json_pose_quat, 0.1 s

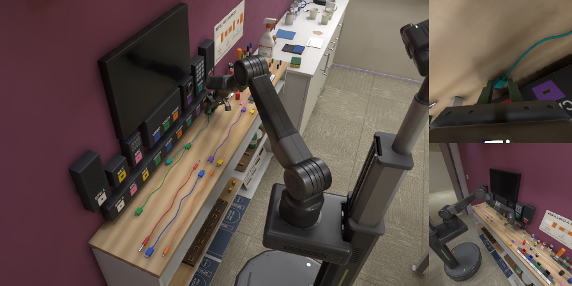R 553 -566 19, 41 -15 -90, 60 79 14, 32. Base. Camera 163 834 1113, 19 -72 -67, -97 -25 0
{"arm": {"position": [0.553, -0.566, 0.019], "rotation": [0.226, 0.323, 0.919, -0.003], "gripper": 0.032}, "base": [0.000, 0.000, 0.000]}

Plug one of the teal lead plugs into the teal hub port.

{"arm": {"gripper": 0.005}, "base": [0.000, 0.000, -0.001]}
